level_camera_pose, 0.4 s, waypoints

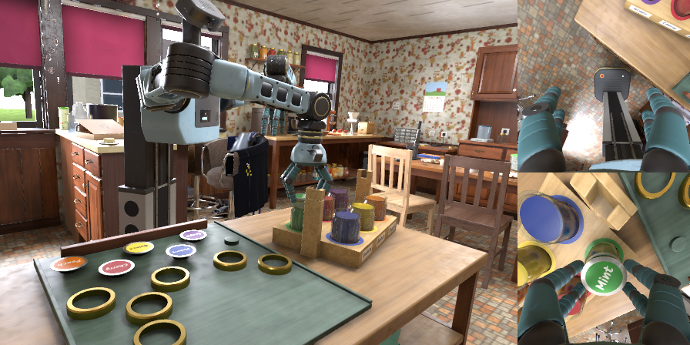R 129 213 831, 0 100 0, -99 0 -12, 52, tips 18 -34 131, 19 34 131, -19 35 131, -19 -34 131. L 55 81 1197, 0 100 0, -27 0 -96, 112, tips 19 66 131, 19 -66 131, -19 -66 131, -19 66 131. Base. Camera 340, 1 19 98, 100 -5 0
R532553458500600500401500488052t500500500i500500500m500500500r500500500 L514520549500600500473500404112t500500500i500500500m500500500r500500500 B500500500

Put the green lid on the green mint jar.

R532557457500600500401500488050i500498500m500499500r500501500
